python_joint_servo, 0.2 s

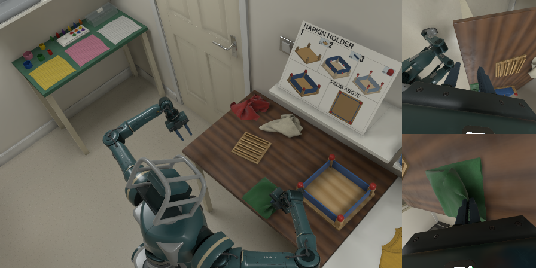R joints 91 51 -105 101 -69 55 41, 461 -144 784, 0 49 -87, 0 -87 -49, 4. L joints 73 84 -63 101 -67 90 -92, 400 386 902, 6 -42 -91, 93 -30 20, 40. Torso joints 265. Base. Camera -169 -654 2369, 33 53 -78, 73 -67 -14
right.servo_j([1.592, 0.887, -1.837, 1.765, -1.212, 0.954, 0.712])
right.gripper.move(0.004)
left.servo_j([1.281, 1.474, -1.099, 1.764, -1.171, 1.566, -1.603])
left.gripper.move(0.040)
torso.move(0.265)
base.move(0.000, 0.000, 0.000)

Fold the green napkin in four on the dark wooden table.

right.servo_j([1.611, 0.878, -1.849, 1.776, -1.240, 0.966, 0.748])
right.gripper.move(0.011)
